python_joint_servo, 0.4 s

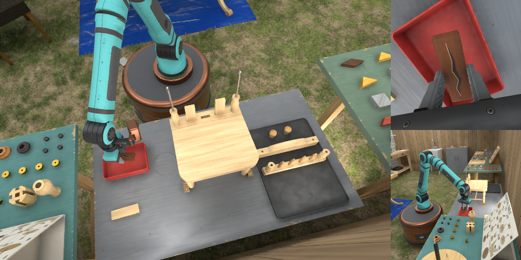R joints 92 19 104 0 57 -100, 42 -722 81, 0 0 -100, -15 99 0, 35. Base. Camera 460 -1000 970, -13 45 -88, 98 18 -6
arm.servo_j([1.597, 0.328, 1.818, 0.001, 0.991, -1.752])
arm.gripper.move(0.035)
base.move(0.000, 0.000, 0.000)

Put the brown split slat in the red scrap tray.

arm.servo_j([1.598, 0.371, 1.859, 0.001, 0.907, -1.752])
arm.gripper.move(0.000)
